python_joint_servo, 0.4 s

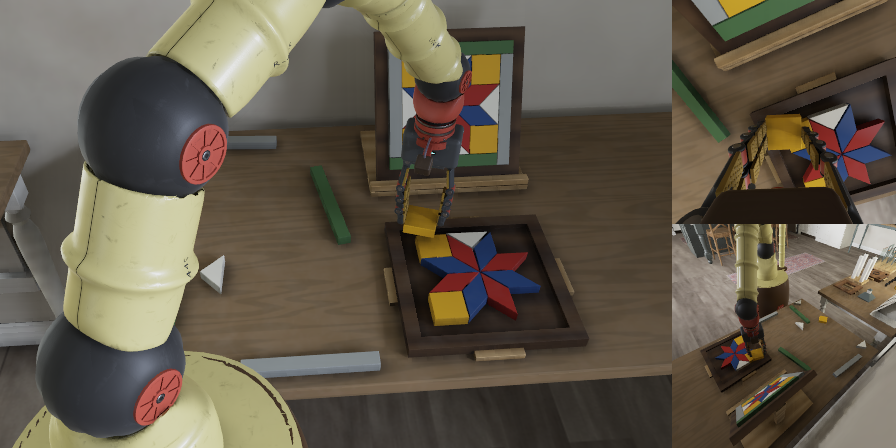R joints 40 27 32 79 1 42 -21, 511 -399 86, 0 1 -100, -33 -95 -1, 54. Torso joints 237. Base. Camera -317 -177 870, 72 -6 -70, -8 -100 0
arm.servo_j([0.698, 0.475, 0.559, 1.377, 0.011, 0.737, -0.374])
arm.gripper.move(0.054)
torso.move(0.237)
base.move(0.000, 0.000, 0.000)

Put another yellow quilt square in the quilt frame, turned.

arm.servo_j([0.827, 0.610, 0.495, 1.222, 0.004, 0.812, -0.687])
arm.gripper.move(0.049)
